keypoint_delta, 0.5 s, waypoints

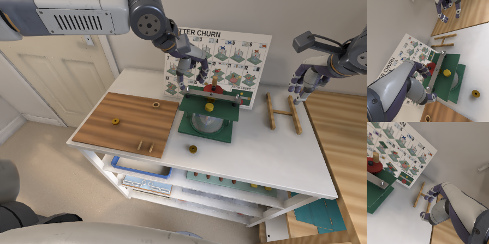R 317 299 348, 0 100 0, 28 0 96, 36, tips 15 22 124, 23 72 126, 6 72 125, -10 41 66, -21 39 59. L 25 303 408, 1 100 0, -83 1 -55, 50, tips 15 -13 124, 24 -78 125, 7 -79 125, -10 -40 66, -21 -39 60. Base. Head 12 51. Camera 532, 0 77 64, 100 0 0

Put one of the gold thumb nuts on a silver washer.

R500500500498500496501500504t500500500i500500500m500500500r500500500l500500499 L369542505519500490478501513t500496500i500502500m500503500r500500499l501500500 B500500500
